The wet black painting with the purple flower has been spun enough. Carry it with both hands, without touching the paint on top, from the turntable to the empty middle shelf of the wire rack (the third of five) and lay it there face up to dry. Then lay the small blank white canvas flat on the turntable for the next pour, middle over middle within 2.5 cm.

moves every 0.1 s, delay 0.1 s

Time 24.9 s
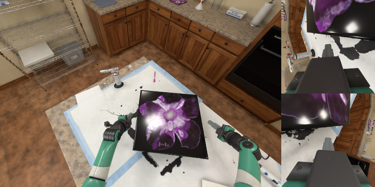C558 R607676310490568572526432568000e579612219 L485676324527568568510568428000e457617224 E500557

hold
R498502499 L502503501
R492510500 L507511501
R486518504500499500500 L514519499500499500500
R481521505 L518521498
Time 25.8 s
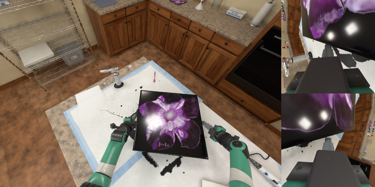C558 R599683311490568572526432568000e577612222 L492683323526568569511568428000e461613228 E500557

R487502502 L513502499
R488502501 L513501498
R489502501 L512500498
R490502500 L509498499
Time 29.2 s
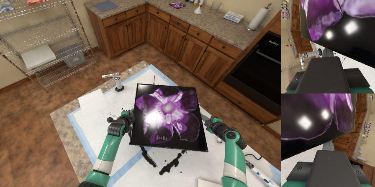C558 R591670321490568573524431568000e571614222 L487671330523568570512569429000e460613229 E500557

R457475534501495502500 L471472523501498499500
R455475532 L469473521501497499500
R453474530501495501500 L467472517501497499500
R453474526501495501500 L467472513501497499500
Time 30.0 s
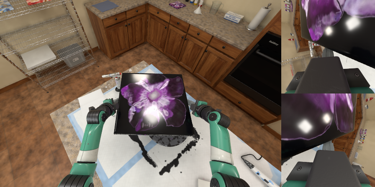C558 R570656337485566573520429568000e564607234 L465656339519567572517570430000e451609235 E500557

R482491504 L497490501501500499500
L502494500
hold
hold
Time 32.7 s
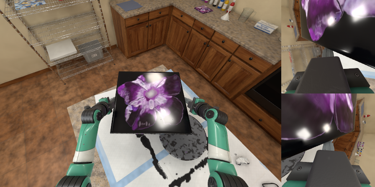C558 R566653339484567573519430569000e562606235 L462653339518567572517570431000e450609234 E500557

B504502508
B505502510
B506502512
B507503514
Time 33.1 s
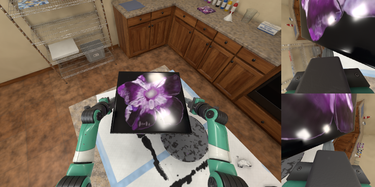C558 R566653338484567573519430569000e562606235 L462653339518567572517570431000e450609234 E500557

B508504516
B508504517
B508504518
B508504517
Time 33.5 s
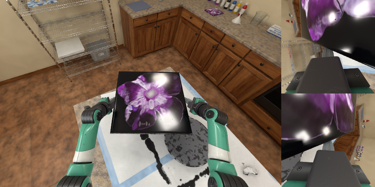C558 R566653339484567573519430569000e562606235 L462653339518567572517570431000e450609234 E500557

B508503517
B508503516
B507503515
B506503513
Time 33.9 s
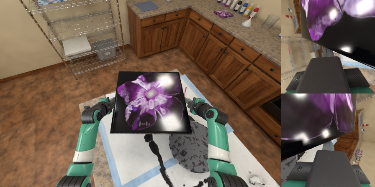C558 R566653338484567573519430569000e562606235 L462653339518567572517570431000e450609234 E500557

B505502510
B504502508
B503501505
hold
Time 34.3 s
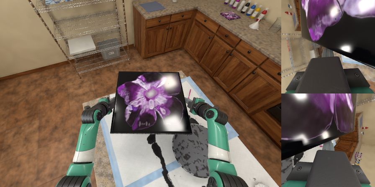C558 R566653339484567573519430569000e562606235 L462653339518567572517570431000e450609234 E500557

B501500502
B501501504
B503502507
B505502509
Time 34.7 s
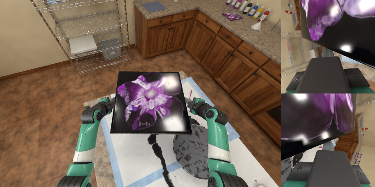C558 R566653338484567573519430569000e562606235 L462653339518567572517570431000e450609234 E500557

B506502511
B507503513
B507503515
B508504517
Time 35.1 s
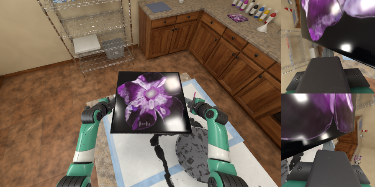C558 R566653338484567573519430569000e562606235 L462653339518567572517570431000e450609234 E500557

B508504518
B509504518
B508503517
B508503516
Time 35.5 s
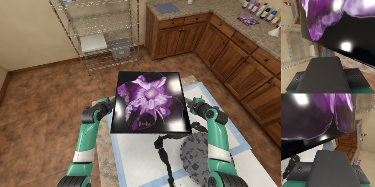C558 R566653338484567573519430569000e562606235 L462653339518567572517570431000e450609234 E500557

B507503515
B507503514
B505503511
B504502509
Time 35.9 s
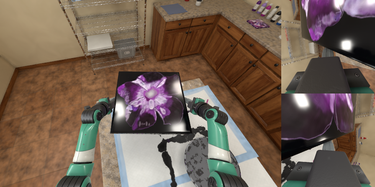C558 R566653338484567573519430569000e562606235 L462653339518567572517570431000e450609234 E500557

B503501506
hold
B501501501
B501501503
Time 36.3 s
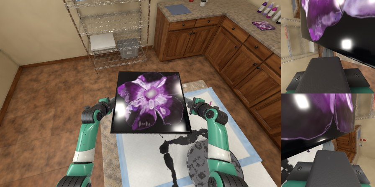C558 R566653339484567573519430569000e562606235 L462653340518567572517570431000e450609234 E500557

B502501506
B504502509
B506502511
B507503513
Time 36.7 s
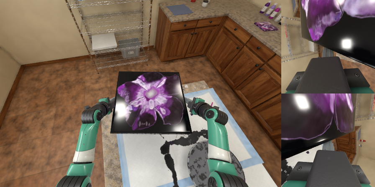C558 R566653338484567573519430569000e562606235 L462653339518567572517570431000e449609234 E500557

B507503515
B508504516
B508504517
B509504518
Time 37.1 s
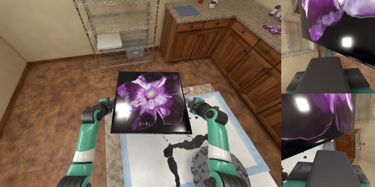C558 R566653338484567573519430569000e562606235 L462653339518567572517570431000e450609234 E500557

B508503518
B508503517
B507503515
B507503514
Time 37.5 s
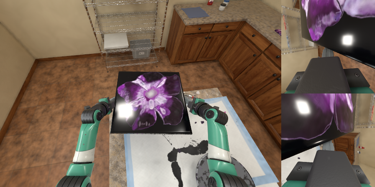C558 R566653338484567573519430569000e562606235 L462653339518567572517570431000e450609234 E500557

B506503512
B505502509
B503502506
B501501504
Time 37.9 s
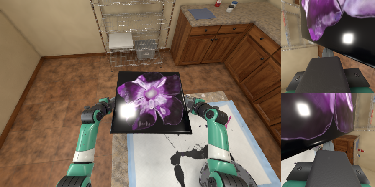C558 R566653339484567573519430569000e562606235 L462653339518567572517570431000e450609234 E500557

B501500502
B502500503
B503501506
B505502510
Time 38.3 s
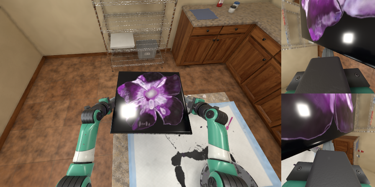C558 R566653338484567573519430569000e562606235 L462653339518567572517570431000e449609234 E500557

B506503513
B507504515
B508504517
B508504517
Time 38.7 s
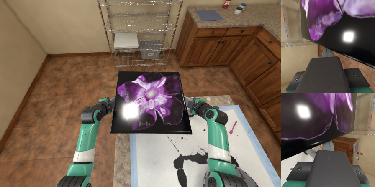C558 R566653338484567573519430569000e562606235 L462653339518567572517570431000e450609234 E500557

B508503516
B507503514
B506502512
B504502510
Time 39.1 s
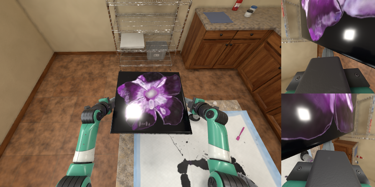C558 R566653338484567573519430569000e562606235 L462653339518567572517570431000e450609234 E500557

B503501506
hold
hold
hold
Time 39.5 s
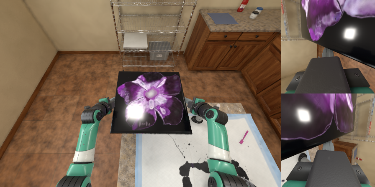C558 R566653339484567573519430569000e562606235 L462653340518567572517570431000e450609234 E500557

hold
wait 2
B503500500
B508500500
B513500500
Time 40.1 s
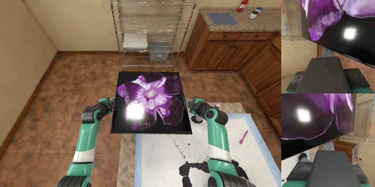C558 R566653338484567573519430569000e562606235 L462653339518567572517570431000e450609234 E500557

B518500500
B523500500
B528500500
B532500500
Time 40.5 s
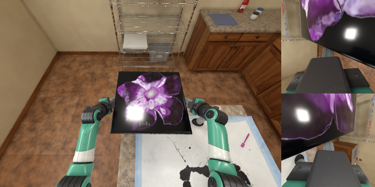C558 R566653338484567573519430569000e562606235 L462653339518567572517570431000e450609234 E500557

B537500500
B541500499
B546499499
B550499500
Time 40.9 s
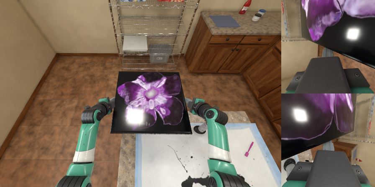C558 R566653338484567573519430569000e562606235 L462653339518567572517570431000e450609234 E500557

R493498502 B553500500
B557500500
B560500499
B564499500
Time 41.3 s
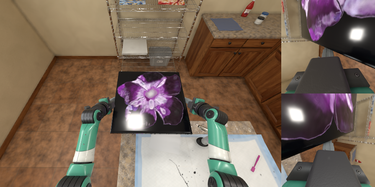C558 R566654338484567573519430569000e562606235 L462653339518567572517570431000e450609234 E500557

B566500500
B569500500
B572500499
B574499499
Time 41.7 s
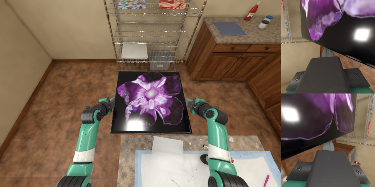C558 R566653339484567573519430569000e562606235 L462653339518567572517570431000e450609234 E500557

B575499499
B576500500
B578500500
B579500500
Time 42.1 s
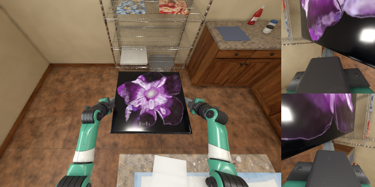C558 R566653339484567573519430569000e562606235 L462653339518567572517570431000e450609234 E500557

B580499499
B579499499
B579500499
B579500500
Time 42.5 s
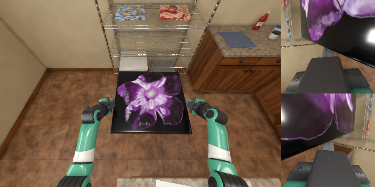C558 R566653339484567573519430568000e562606235 L462653339518567572517570431000e450609234 E500557

B578500500
B577499500
B575499499
B574500499
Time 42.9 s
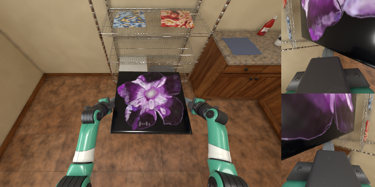C558 R566653339484567573519430568000e562606235 L462653339518567572517570431000e450609234 E500557

B572500500
B570500500
B567499500
B564500499
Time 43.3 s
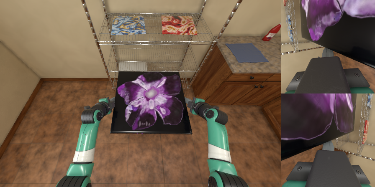C558 R566653339484567573519430568000e562606235 L462653340518567572517570431000e450609234 E500557

B560500499
B557500500
B554499500
B550500500
